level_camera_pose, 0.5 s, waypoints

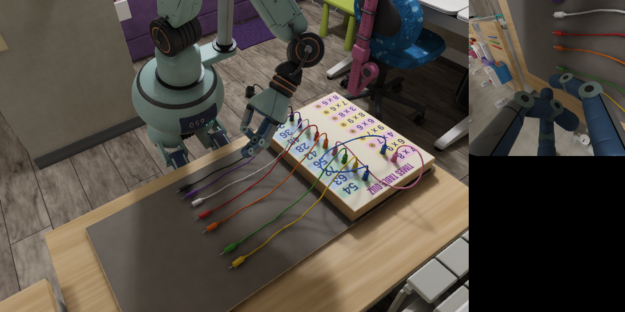R -16 592 587, -56 69 -47, 82 53 -20, 19, tips 0 28 102, 11 5 147, -11 6 146. Base. Camera 780, -5 72 69, 100 7 0
R496648397444569453582553480019t500500500i500500500m500500500 B500500500

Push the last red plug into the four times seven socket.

R477673391440569459560573534019t500500499i501500500
